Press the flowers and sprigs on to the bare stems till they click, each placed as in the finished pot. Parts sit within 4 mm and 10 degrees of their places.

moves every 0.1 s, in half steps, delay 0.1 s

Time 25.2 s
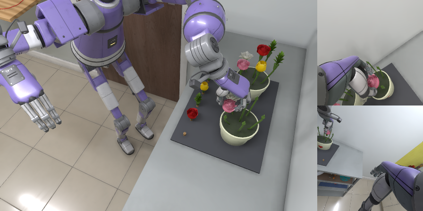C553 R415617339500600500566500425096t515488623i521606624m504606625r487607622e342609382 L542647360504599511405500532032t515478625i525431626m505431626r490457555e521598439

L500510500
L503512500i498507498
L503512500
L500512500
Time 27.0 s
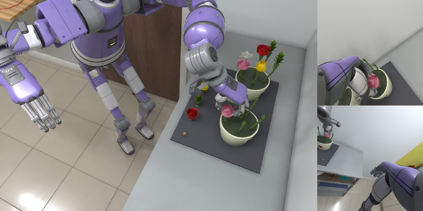C553 R415617339500600500566500425096t515488623i521606624m504606625r487607622e342609382 L543654360504599511405500532032t515478625i524430625m506431625r490457556e522601439

L500518500t503468489i497517495m500515494
L500524500t504465487i497519494m500516494
L503526500t504463486i497520494m500517494
L503526500
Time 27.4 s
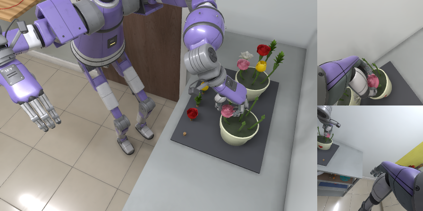C553 R415617339500600500566500425096t515488623i521606624m504606625r487607622e342609382 L543654360504599510405501532031t515478624i524431625m505432625r490457556e523602439

Li498519494r500500499
hold
hold
L501514498
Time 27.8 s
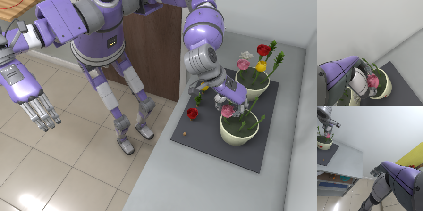C553 R415617340500600500566500425096t515488623i521606624m504606625r487607622e342609382 L543654360504599510405501532031t515478624i525432625m505432625r490457555e523602439

L501504498
L501498498
L500494500
L500494500
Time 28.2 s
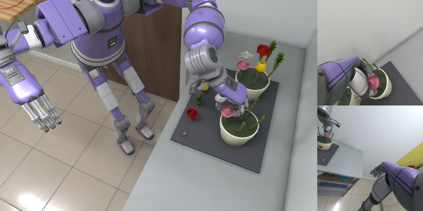C553 R415617339500600500566500425096t515488623i521606624m504606625r487607622e342609382 L543654360504599511405500532031t515478624i525432625m506432625r490457555e522602439

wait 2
L500496500t502471491i497514496m500513495
L500498500t501490498i499505499m500505498
Lt500501500i500499500m500499500
L500494500t500501500i500499500m500499500
L500480500t500501500i500498500m500498500
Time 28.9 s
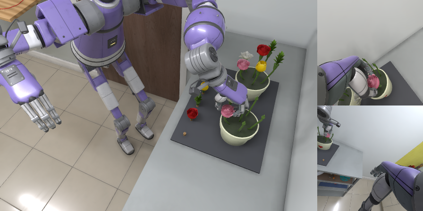C553 R415617339500600500566500425096t515488623i521606624m504606625r487607622e342609382 L543654360504599511405500532035t515480625i525430625m506431625r490457555e522602439

L499468504t500501500i500498500m500498500
L499460523t500504500i500495500m500495500r500501502
L499460547500496500500t500501500i499496500m500496500r500501505
L501474567500492500500i499499500r500501505
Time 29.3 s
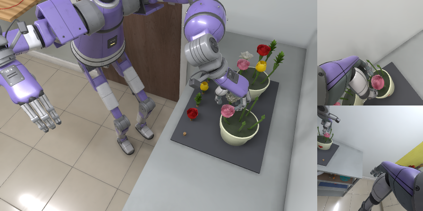C553 R415617339500600500566500425096t515488623i521606624m504606625r487607622e342609382 L543647363504599511405500532042t515483625i525426625m506427626r490457556e523598441

L500492574502492501500t500498500r500501505
L500502561502492501500m501500500r500501505
L499504544r500501505
L499504528502496501500r500501503
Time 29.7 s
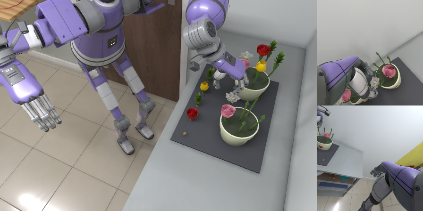C553 R415617339500600500566500425096t515488623i521606624m504606625r487607622e342609382 L543645377503599511404500527041t515482625i524426625m506426625r490459563e531593452

L499504526502496501500
L499508538502492501500
L499512557500490500500
L499518578500486500500
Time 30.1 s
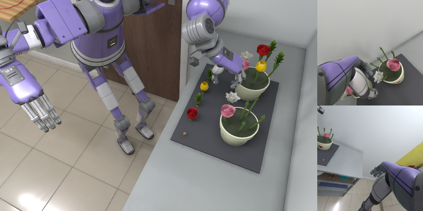C553 R415617339500600500566500425096t515488623i521606624m504606625r487607622e342609382 L542646384502599512403500522041t515481625i524426625m507426625r490460566e534593457

L500526592501484498500
L500532598502484501500
L500536595502484501500
L499534581502486501500
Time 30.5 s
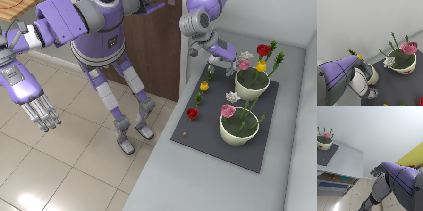C553 R415617339500600500566500425096t515488623i521606624m504606625r487607622e342609382 L542652403501599511401500512041t515481625i524426625m507426625r490460566e540593469

L499528560502490501500
L499520538502494501500
L500514524503496500500
L500512521501496498500
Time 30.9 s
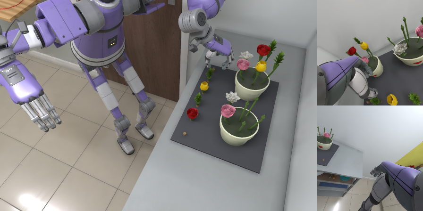C553 R415617339500600500566500425096t515488623i521606624m504606625r487607622e342609382 L542657415500599512400500505041t515481625i524426625m507426625r490460566e544596479

L501518530500496500500
L501528548500494500500
L499540562502492501500
L498550567502492501500
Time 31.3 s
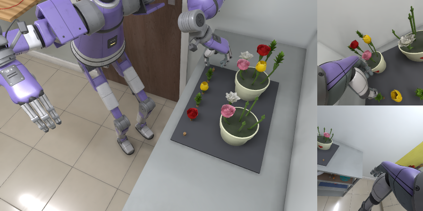C553 R415617339500600500566500425096t515488623i521606624m504606625r487607622e342609382 L542661423501599512400500502041t515481625i524426625m507426625r490460566e546598484

L499552560500494500500
L499546538
L498534517e503508508
L499520504e500500497
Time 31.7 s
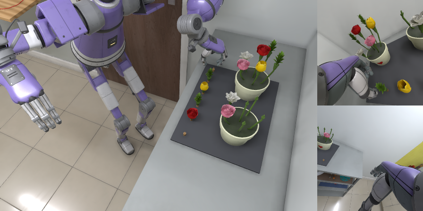C553 R415617339500600500566500425096t515488623i521606624m504606625r487607622e342609382 L541671433500599512400500498041t515481625i524426625m507426625r490460566e549604492

Le500500497
hold
hold
L502500501
hold
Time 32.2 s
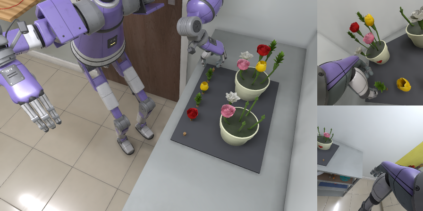C553 R415617339500600500566500425096t515488623i521606624m504606625r487607622e342609382 L541673433500599512400500498041t515481625i524426625m507426625r490460566e549604491

L500500500
hold
L500502500
L501514498
L501528498
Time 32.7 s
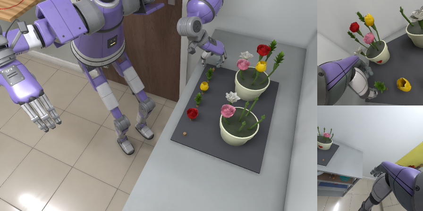C553 R415617339500600500566500425096t515488623i521606624m504606625r487607622e342609382 L541673433500599512400500498041t515481625i524426625m507426625r490460566e549604492

L500542500
L500550500
L500544500
L500532500
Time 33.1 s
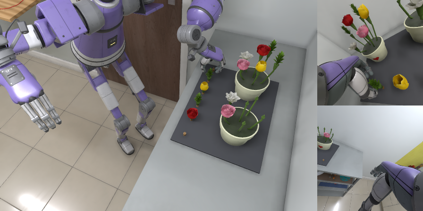C553 R415617339500600500566500425096t515488623i521606624m504606625r487607622e342609382 L541682433500599512400500498041t515481625i524426625m507426625r490460566e549608490

L500516500
hold
hold
Lt500494500i500505500m500505500
hold
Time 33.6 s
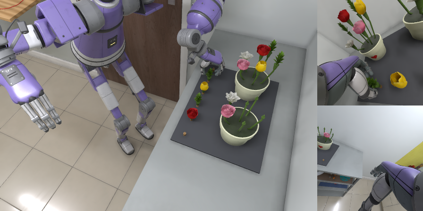C553 R415617339500600500566500425096t515488623i521606624m504606625r487607622e342609382 L542685433500599512400500498040t515481625i524426625m507426625r490460566e550610489

Lt500494500i500505500m500505500
Lt500495500i500505500m500506500
Lt499495500i500505500m500505500
Lt499495500i500505500m500506500
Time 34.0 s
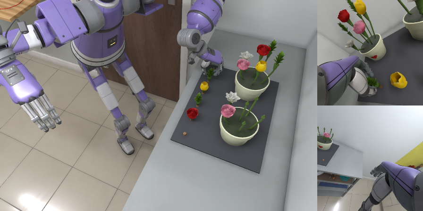C553 R415617339500600500566500425096t515488623i521606624m504606625r487607622e342609382 L542685433500599512400500498026t515474625i524433626m507433626r490460566e550610489

Lt500496499i499501500m500502499
Lt501491497i499503499m500503498r500500499
Lt502485495i499505498m499505497r500500497
Lt502485496i499507498m499507498
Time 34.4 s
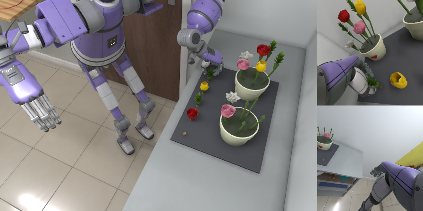C553 R415617339500600500566500425096t515488623i521606624m504606625r487607622e342609382 L542685433500599512400500498023t515472624i524434626m507434625r490460565e550610489

Li499508498m500507498r500500497
Lt501488497r500500497
Lt500488497m500507497
Lr500500497
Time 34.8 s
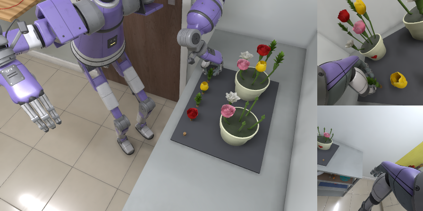C553 R415617339500600500566500425096t515488623i521606624m504606625r487607622e342609382 L542685433500599512400500498020t516471624i524435625m507436625r490460561e550610489

hold
L500492500r500499497
L500478500
L500458497
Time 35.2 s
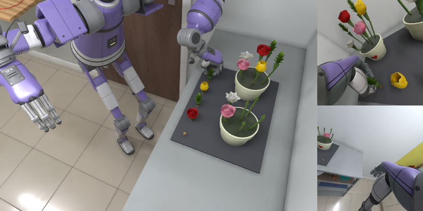C553 R415617339500600500566500425096t515488623i521606624m504606625r487607622e342609382 L542684433500599512400500498019t516470624i524436625m506436625r490459558e550610489

L501436490r500499499
L502420476e490454497
L505414457
L508416438
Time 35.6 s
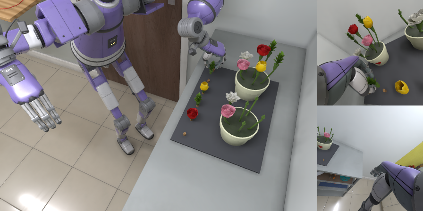C553 R415617339500600500566500425096t515488623i521606624m504606625r487607622e342609382 L542670430500599512400500498019t516470624i524436625m506436625r490458556e549604490

L511424425
L518436418
L525442416
L535444414
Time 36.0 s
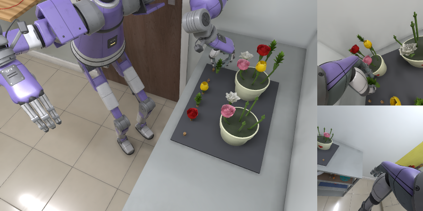C553 R415617339500600500566500425096t515488623i521606624m504606625r487607622e342609382 L545655414500599512400500498019t516470624i524436625m506436625r490458556e545596480

L542446415
L546452419
L552456418
L556458419t499488496m500505498r500499499
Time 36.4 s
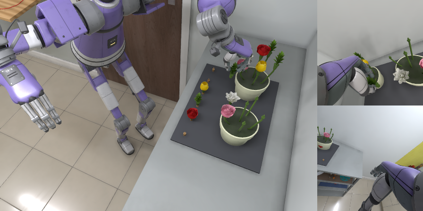C553 R415617339500600500566500425096t515488623i521606624m504606625r487607622e342609382 L554644396499599513400499498019t516470624i524436625m506436625r490458556e539593467

L559462419
L558470423
L553480429
L541494446
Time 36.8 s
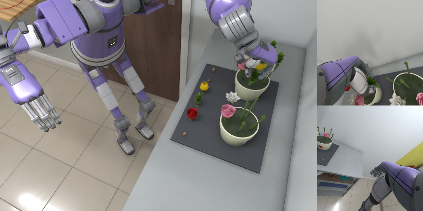C553 R415617339500600500566500425096t515488623i521606624m504606625r487607622e342609382 L566636380499599513400499498019t515470624i524436625m507436625r490457555e530594451

L523512470
L513520488
hold
hold
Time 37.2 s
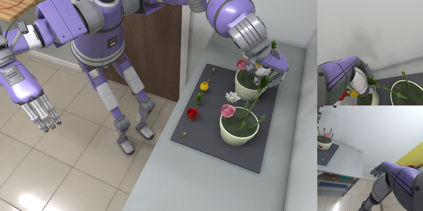C553 R415617339500600500566500425096t515488623i521606624m504606625r487607622e342609382 L570638374499599512400500498019t515470624i524436625m507436625r490457555e523599440

hold
hold
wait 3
L500502500
L501506498t501489497
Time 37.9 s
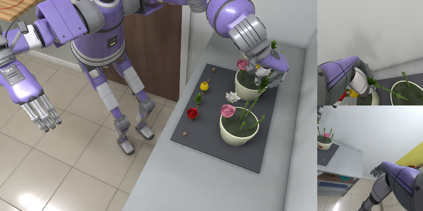C553 R415617339500600500566500425096t515488623i521606624m504606625r487607622e342609382 L570638374500599512400500498019t515470624i524436625m507436625r490457555e523600440

L501512498
L501514498
L500512500
L500512500
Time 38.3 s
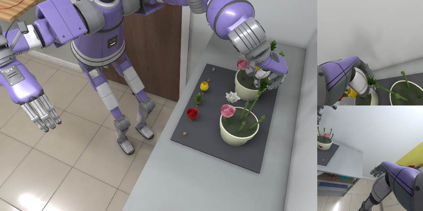C553 R415617339500600500566500425096t515488623i521606624m504606625r487607622e342609382 L570641374500599512400500498019t515470624i524436625m507436625r490457555e523600440

L500512500
L500512500
L500512500
L500512500
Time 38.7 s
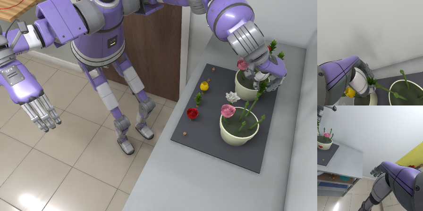C553 R415617339500600500566500425096t515488623i521606624m504606625r487607622e342609382 L570643374500599512400500498019t515470624i524436625m507436625r490457555e524601440

L500512500
L500510500
L500506500
hold
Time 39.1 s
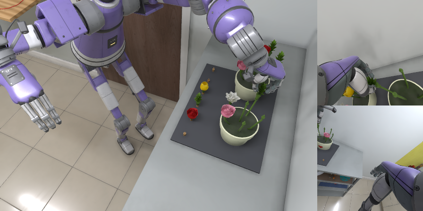C553 R415617339500600500566500425096t515488623i521606624m504606625r487607622e342609382 L570645374500599512400500498020t515471624i524436625m507436625r490457555e525602441

hold
hold
L500504500t502478493i498511496m499511496r500500501
L500508500t504466486i497517493m499516493
L500512500
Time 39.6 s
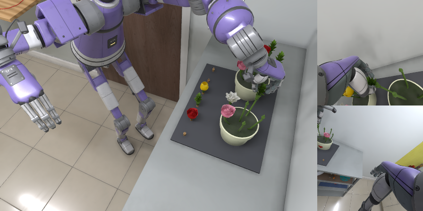C553 R415617339500600500566500425096t515488623i521606624m504606625r487607622e342609382 L570646374500599512400500498022t515472624i524436625m506435625r490457556e525602441

L500518500t504465486i497517494m499516493
L501524498
L503528500m500516493
L503528500
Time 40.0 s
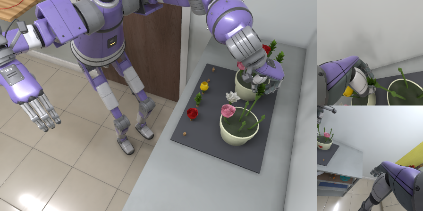C553 R415617339500600500566500425096t515488623i521606624m504606625r487607622e342609382 L570646374500599511400501498021t514472624i523436625m505436624r490457556e525603441

Lt505464484r500500499
hold
hold
L501516498
L501506498
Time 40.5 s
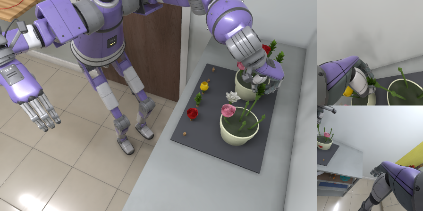C553 R415617339500600500566500425096t515488623i521606624m504606625r487607622e342609382 L570646374501599511400501498021t514471624i523436625m506436624r490457555e525603441

L503500500
L503496500
hold
hold
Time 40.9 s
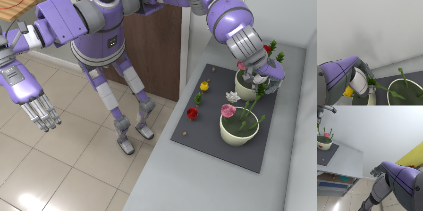C553 R415617339500600500566500425096t515488623i521606624m504606625r487607622e342609382 L570646374500599512400500498021t514472624i523436625m506436625r490457555e525603441

hold
Lt502481495i499509498m500509497
Lt499500500i500501500m500501500
Lt500501500i500499500m500499500
L500496500t500501500i500498500m500498500
L500484500i500497500m500498500
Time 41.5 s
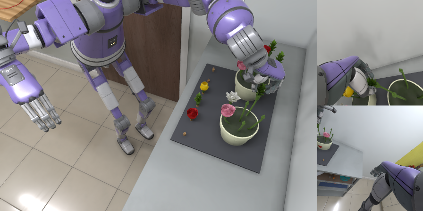C553 R415617339500600500566500425096t515488623i521606624m504606625r487607622e342609382 L571646374500599512400500498025t514475625i524435625m506435625r490457555e525602441

L499468502t500501500i500497500m500497500
L495446503t500506499i500493500m500493500r500502504
L492436509t501502500i500498500m500498500r500501505
L479454524t501506500i500494500m500494500r500501506
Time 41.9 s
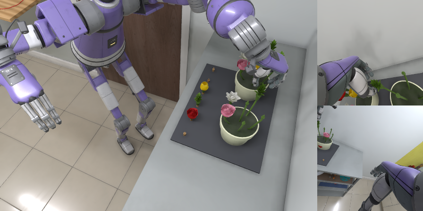C553 R415617339500600500566500425096t515488623i521606624m504606625r487607622e342609382 L570637374500599512400500498034t514478624i524429625m506429625r490458558e523600440

L466484539497500500500t501505500i500494500m500494500r500501506
L464502545r500501505
L468510541e533478557
L475512529499500502500
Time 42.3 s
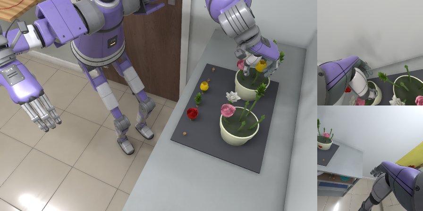C553 R415617339500600500566500425096t515488623i521606624m504606625r487607622e342609382 L564634382500599510400501498045t515483624i524423625m506423625r490459565e529593450

L483510517r500500501
L484512518499498502500
L478518526497498500500
L468528541496500502500
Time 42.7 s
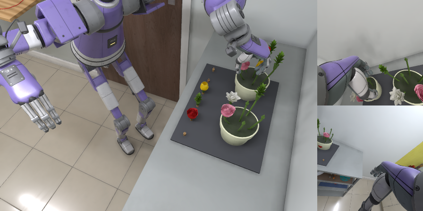C553 R415617339500600500566500425096t515488623i521606624m504606625r487607622e342609382 L559636387500600509400500498045t515483624i524423625m506423625r490459566e533591457

L457540553496500502500
L449550559494500500500
L448558561494500500500
L454556553496500502500
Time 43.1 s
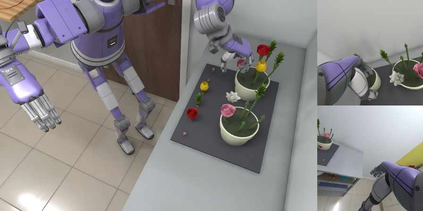C553 R415617339500600500566500425096t515488623i521606624m504606625r487607622e342609382 L550645397501600505400501498045t515483624i524423625m506423625r490459566e539592467

L465546541499500502500
L475536529499500502500
L486522517
L490516512
